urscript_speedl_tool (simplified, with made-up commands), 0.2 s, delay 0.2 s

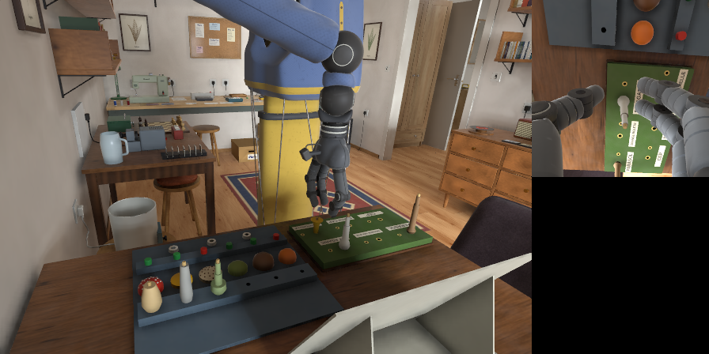R 164 355 735, 1 100 1, -38 -1 92, 39, tips 0 -32 177, 15 30 178, -15 30 178. Base. Camera 1293, 1 36 93, 100 -3 0

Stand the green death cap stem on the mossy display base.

speedl(in_tool([0.232, -0.032, -0.004, 0.00, 0.00, 0.00]), a=5)
rq_move(189)
set_thumb([0.000, 0.000, 0.000])
set_index([0.000, 0.000, 0.000])
set_middle([0.000, 0.000, 0.000])
set_base([0.000, 0.000, 0.00])
